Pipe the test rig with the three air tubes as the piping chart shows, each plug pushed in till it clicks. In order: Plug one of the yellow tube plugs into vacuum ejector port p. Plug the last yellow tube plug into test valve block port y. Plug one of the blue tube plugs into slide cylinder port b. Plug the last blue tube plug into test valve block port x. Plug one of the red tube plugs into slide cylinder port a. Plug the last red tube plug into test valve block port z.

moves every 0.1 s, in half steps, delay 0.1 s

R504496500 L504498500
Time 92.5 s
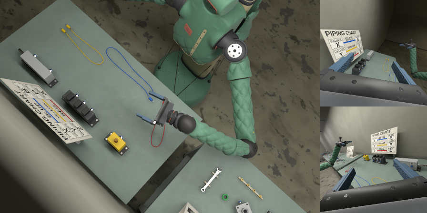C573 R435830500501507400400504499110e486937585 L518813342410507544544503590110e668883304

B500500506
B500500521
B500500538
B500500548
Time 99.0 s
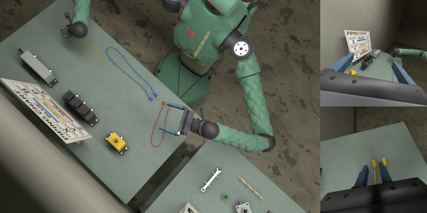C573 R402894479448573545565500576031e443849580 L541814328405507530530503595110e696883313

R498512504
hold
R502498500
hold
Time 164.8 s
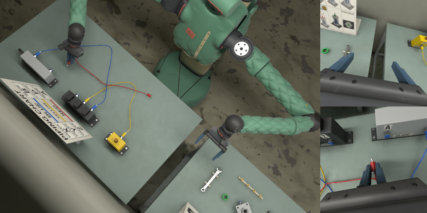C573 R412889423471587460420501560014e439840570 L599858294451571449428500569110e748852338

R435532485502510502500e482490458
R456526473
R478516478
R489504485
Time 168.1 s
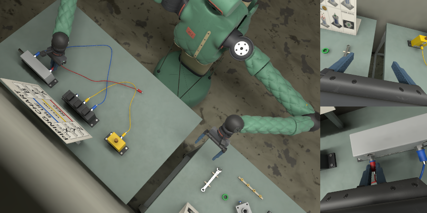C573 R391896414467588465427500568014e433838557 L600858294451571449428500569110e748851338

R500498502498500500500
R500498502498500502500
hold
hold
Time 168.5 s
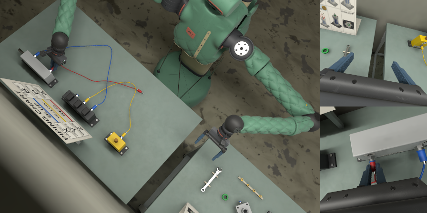C573 R391897414468588465426500568014e434838558 L599859294451571449428500569110e747851338

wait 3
R502498500
hold
hold
R502498502498500500517
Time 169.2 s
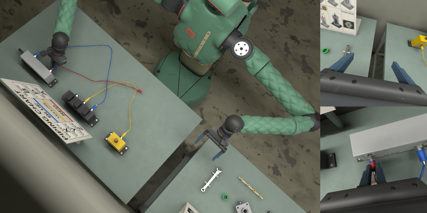C573 R391897414467588465427500568014e434838558 L599858294451571449428500569110e748851338

hold
hold
R502496500
hold
hold
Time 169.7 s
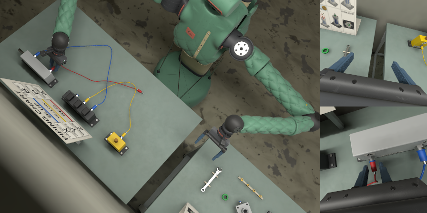C573 R391897414467587464427500568031e434839558 L599858294451571449428500569110e748851338

hold
R515478512
R532460519
R563452514500494502500
R592456503498484502500
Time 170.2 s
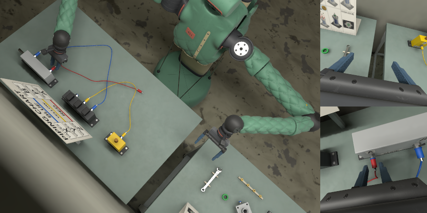C573 R394893416467587464427500568031e435838561 L599858294451571449428500569110e748851338

R612470489498470502500
R619482480496458502500e502498502
R617492474494448501500e502496502
R611496473494444501500
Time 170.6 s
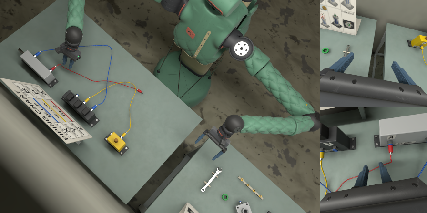C573 R415887414473586457415500552031e436838565 L600858294451571449428500569110e748851338

R609496471494442503500
R609496471492442501500
R611500473492440499500
R611500473492440499500e489496471
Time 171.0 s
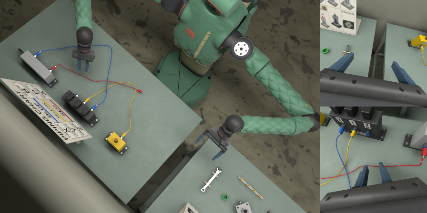C573 R438886409491584446401499515031e436839565 L599858294451571449428500569110e747852338

R613498473492442499500e486494464
R611498475492442497500e484494458 Le493504493
R615500475492440495500e483496450
R609500477492442495500 Le489514491
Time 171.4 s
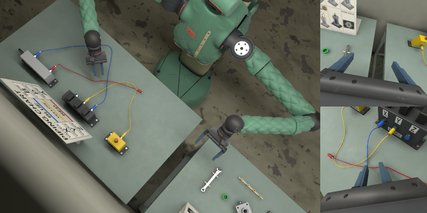C573 R464887403518580443405500469031e434838557 L600859294451571449428500569110e748852338

R613498477492442495500
R609498479492444495500
R612504481494444495500
R613508479495446493500
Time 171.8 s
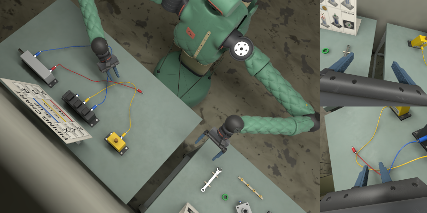C573 R484887398539577450422500438031e431837548 L600858294451571449428500569110e748851338

R609520479497458494500
R601530478496470496500
R572536483498484498500
R545538488e493512451
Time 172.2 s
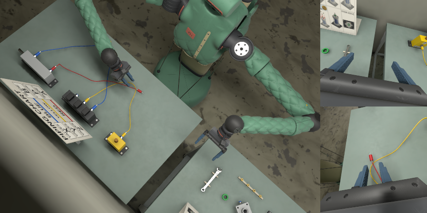C573 R506891393555575463445500417031e427840530 L600859294451571449428500569110e748851338

R521530494e497510470
R508518501e497504486
R502508502e499506490 Le489512491
hold
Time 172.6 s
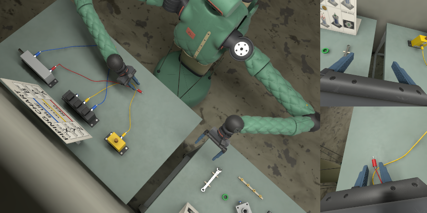C573 R512898392557574465447500415031e426841524 L600859294451571449428500569110e748851338

hold
hold
hold
hold
